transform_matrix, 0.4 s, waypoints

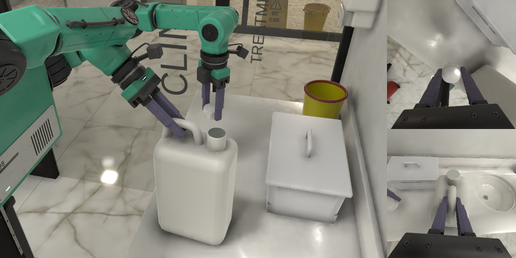R 420 115 298, 71 -8 -70, -12 -99 0, 18. L 448 323 211, -1 1 -100, 73 -68 -1, 44. Camera 585 -489 760, -18 78 -60, 97 22 0
right matrix: 0.693 -0.119 0.711 0.420 -0.083 -0.993 -0.085 0.115 0.716 -0.001 -0.698 0.298; gripper: 0.018
left matrix: 0.683 0.730 -0.010 0.448 0.731 -0.683 0.005 0.323 -0.003 -0.011 -1.000 0.211; gripper: 0.044

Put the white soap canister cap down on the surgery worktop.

right matrix: 0.693 -0.119 0.711 0.419 -0.084 -0.993 -0.085 0.116 0.716 -0.001 -0.698 0.297; gripper: 0.000
left matrix: 0.677 0.736 -0.004 0.447 0.736 -0.677 -0.003 0.324 -0.005 -0.001 -1.000 0.064; gripper: 0.034
